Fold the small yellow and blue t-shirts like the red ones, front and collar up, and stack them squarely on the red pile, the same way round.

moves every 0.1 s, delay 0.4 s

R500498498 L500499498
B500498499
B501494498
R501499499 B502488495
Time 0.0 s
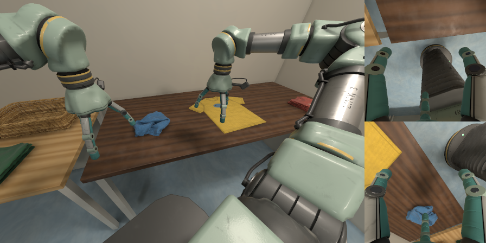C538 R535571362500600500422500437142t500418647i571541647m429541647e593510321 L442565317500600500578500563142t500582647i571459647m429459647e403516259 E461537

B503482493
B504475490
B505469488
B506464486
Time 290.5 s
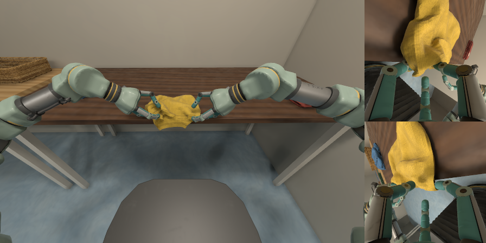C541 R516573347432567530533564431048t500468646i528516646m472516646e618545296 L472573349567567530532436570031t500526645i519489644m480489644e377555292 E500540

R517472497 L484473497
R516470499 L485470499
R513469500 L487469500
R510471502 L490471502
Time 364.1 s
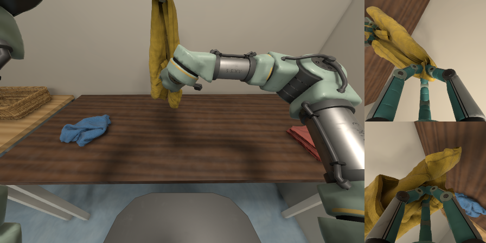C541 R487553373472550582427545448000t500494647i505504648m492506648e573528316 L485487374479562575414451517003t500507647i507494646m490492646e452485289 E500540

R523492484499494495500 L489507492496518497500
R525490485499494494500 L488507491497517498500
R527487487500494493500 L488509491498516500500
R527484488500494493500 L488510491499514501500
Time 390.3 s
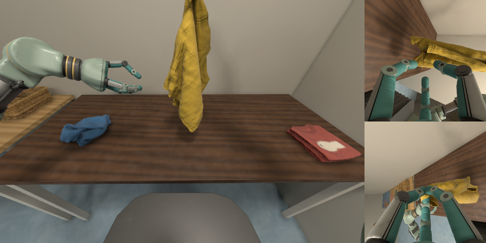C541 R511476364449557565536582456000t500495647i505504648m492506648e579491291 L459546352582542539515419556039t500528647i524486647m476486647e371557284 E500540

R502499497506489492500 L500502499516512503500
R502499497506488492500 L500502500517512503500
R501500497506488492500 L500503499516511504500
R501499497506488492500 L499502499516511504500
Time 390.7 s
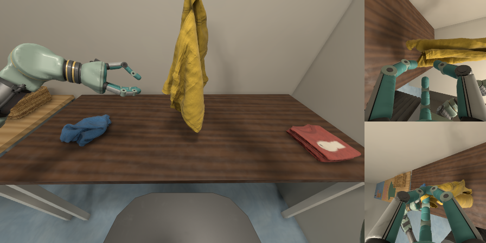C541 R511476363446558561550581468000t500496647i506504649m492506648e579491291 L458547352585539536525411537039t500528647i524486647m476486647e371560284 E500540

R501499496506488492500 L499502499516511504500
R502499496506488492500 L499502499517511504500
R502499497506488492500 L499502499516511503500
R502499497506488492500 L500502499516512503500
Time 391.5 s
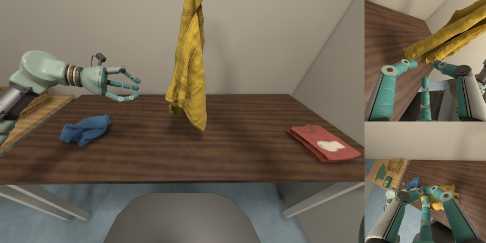C541 R511476362441561554570571496000t500496647i506504649m492507648e576491292 L457549352590534526537408492039t500528647i524486647m476486647e373565285 E500540

R502499497505491494500 L500501499513509503500
R502500497504493496500 L500500499510507502500
R502500498502495497500 L500499499507505502500
hold
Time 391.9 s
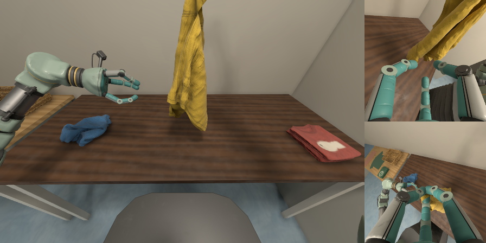C541 R511476361440563550576565509000t500496647i506504649m492507648e574490292 L457550352592534521539412472039t500528647i524486647m476486647e374566287 E500540

hold
hold
hold
hold
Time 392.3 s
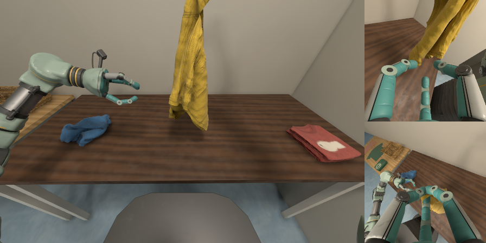C541 R511477361440564548578559520000t500496647i506503649m492507648e573490292 L456551352593534516538418457039t500528647i524486647m476486647e375566288 E500540

hold
hold
hold
hold
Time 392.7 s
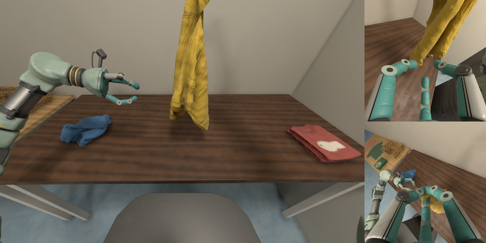C541 R511477361440564547578559520000t500496647i506503648m492507648e573490292 L456551352593534516538419456039t500528647i524486647m476486647e375566288 E500540

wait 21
L503498496498498500500t500502500i502499500m498499500
L504498493496495500500
L506498490492492499500
L508497487490489499500
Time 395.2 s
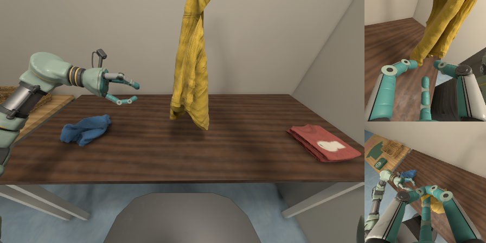C541 R511477361440564547578559520000t500496647i506503648m493508648e573490292 L456551352593534516538419456039t500528647i524486647m476486647e375566288 E500540

L509497485488488499500
L510496484486486499500
L511496484485486499500
L511496484485485499500
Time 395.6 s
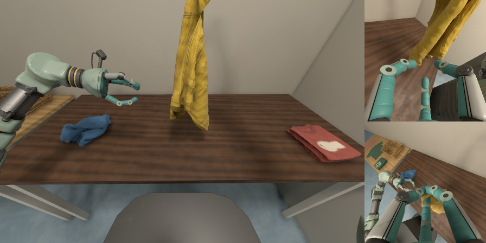C541 R511477361440564547578559520000t500496647i506503648m493508648e573490292 L458551350591535521540415466043t500530647i526485647m474485647e373566286 E500540

L511497484486485499500
L511497485485485499500e496485495
L512496486485485499500e498484498
L512496487485485499500e501485502
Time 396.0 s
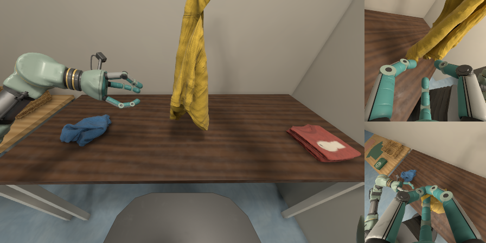C541 R511477361440564547578559520000t500496647i506503648m493508648e573490292 L461550345587538530543411488043t500530647i526485647m474485647e370563282 E500540

L512497488485485499500
L512497489485485499500
L512497490485485499500
L513497490485485499500
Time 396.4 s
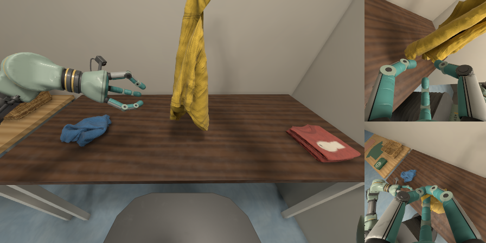C541 R511477361440564547578559520000t500496647i506503648m493508648e573490292 L464550341582543538542410511043t500530647i526485647m474485647e369559280 E500540

L513497491485485499500
L513498492486485499500
L513498494487485498500
L513498495488484497500
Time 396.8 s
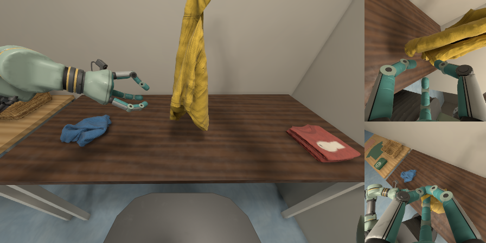C541 R511477361440564547578559520000t500496647i506503648m493508648e573490292 L468550338575550544537414534043t500530647i526485647m474485647e370554283 E500540

L513498495488484495500
L513498495489483494500
L513498495489483494500
L514499495490483494500
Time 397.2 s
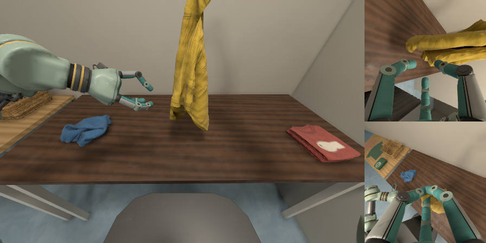C541 R511477361440564547578559520000t500496647i506503648m493508648e573490292 L472550336568555548527420554043t500530647i526485647m474485647e374550288 E500540

L514499495490483494500
L515499496490483494500
L514498496490483493500
L514498496490483493500
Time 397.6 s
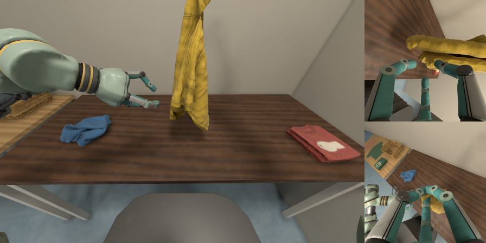C541 R511477361440564547578559520000t500496647i506503648m493508648e573490292 L476550335562558553509427568043t500530647i526485647m474485647e378546292 E500540

L514498496489483494500
L515498497489483494500
L515499497489483494500
L515499497490483494500
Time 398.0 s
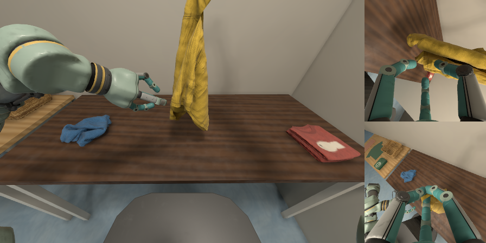C541 R511477361440564547578559520000t500496647i506503648m493508648e573490292 L480550334555560558489436576043t500530647i526485647m474485647e384542298 E500540

L515499497490483494500
L515498498490483494500
L514498498491485494500
L512498498492487495500
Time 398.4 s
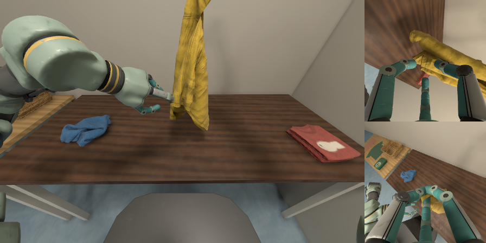C541 R511477361440564547578559520000t500496647i506503648m493508648e573490292 L485550333548564560469448580043t500530647i526485647m474485647e393537303 E500540

L509499498494490497500
L506499499496493498500
L504499499498496499500
L502498499499498499500
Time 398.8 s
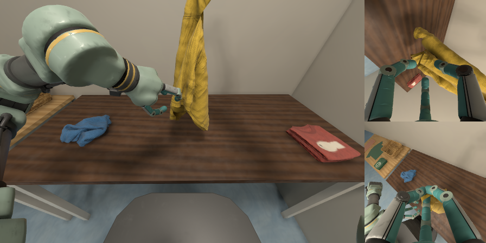C541 R511477361440564547578559520000t500496647i506503648m493508648e573490292 L489550333541568561451460577043t500530647i526485647m474485647e401532308 E500540

hold
hold
hold
L502501500500499500500
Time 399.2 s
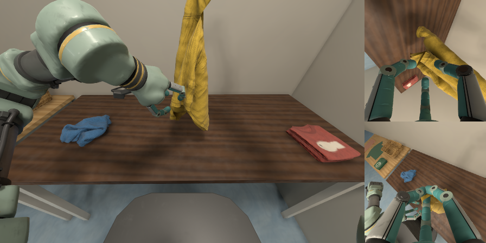C541 R511477361440564547578559520000t500496647i506503648m493508648e573490292 L491550333538569561445464575043t500530647i526485647m474485647e404531309 E500540

L504502501500497500500
L506504502499494500500
L508505503499492501500
L509508505499491501500
L508509506500491501500
